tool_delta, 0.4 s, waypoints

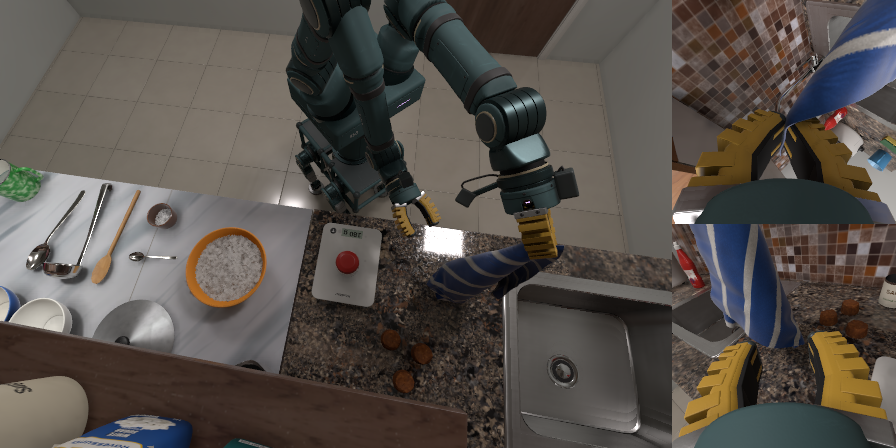R 176 669 231, 43 21 -88, -90 0 -44, 42. L 294 444 118, 32 45 -84, 55 63 55, 0. Camera 840, -3 94 34, 100 3 0

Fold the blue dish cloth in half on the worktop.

R500501500500500500499 L500500500500500500501
